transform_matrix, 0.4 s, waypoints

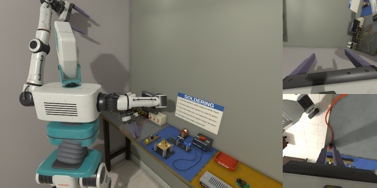R 225 -373 824, -30 -33 -89, 74 -68 0, 24. L 452 41 1616, 62 -64 -45, -51 10 -85, 128. Base. Camera -722 -426 1516, 94 2 -34, 4 -100 4
right matrix: 0.606 0.735 -0.304 0.225 0.656 -0.678 -0.332 -0.373 -0.450 0.002 -0.893 0.824; gripper: 0.024
left matrix: -0.591 -0.512 0.623 0.452 -0.761 0.097 -0.642 0.041 0.268 -0.853 -0.447 1.616; gripper: 0.128
base: 0.000 0.000 0.000

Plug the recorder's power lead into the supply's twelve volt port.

right matrix: 0.600 0.740 -0.302 0.225 0.658 -0.672 -0.339 -0.373 -0.454 0.005 -0.891 0.816; gripper: 0.000
left matrix: -0.593 -0.512 0.622 0.451 -0.756 0.087 -0.649 0.040 0.278 -0.855 -0.438 1.616
